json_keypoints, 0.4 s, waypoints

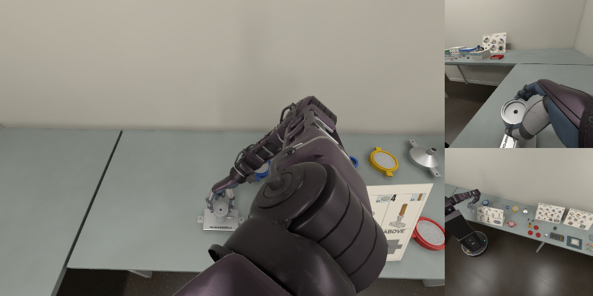R 265 -264 956, -40 59 -71, 83 56 0, 44, tips 10 10 104, 21 66 106, 6 68 106, -9 36 47, -18 35 43. Base. Head -52 53. Camera 96 -61 1644, 38 -47 -80, -78 -62 0
{"arm": {"points": [312.8, -333.9, 1041.1, 238.5, -281.4, 956.5, 292.1, -245.6, 956.2], "thumb": [10.0, 9.9, 104.1], "index": [21.0, 66.2, 105.5], "middle": [5.9, 67.7, 105.9], "ring": [-8.9, 35.6, 47.3], "little": [-18.3, 34.9, 42.6]}, "base": [0.0, 0.0, 0.000], "head": [-0.901, 0.920]}

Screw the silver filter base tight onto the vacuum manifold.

{"arm": {"points": [306.1, -340.5, 1040.7, 244.3, -277.4, 955.9, 287.9, -254.2, 955.7], "thumb": [20.9, 36.9, 99.1], "index": [18.9, 51.6, 103.1], "middle": [4.4, 50.3, 100.6], "ring": [-9.1, 35.8, 47.3], "little": [-18.0, 34.9, 42.5]}, "base": [0.1, 0.0, 0.000]}
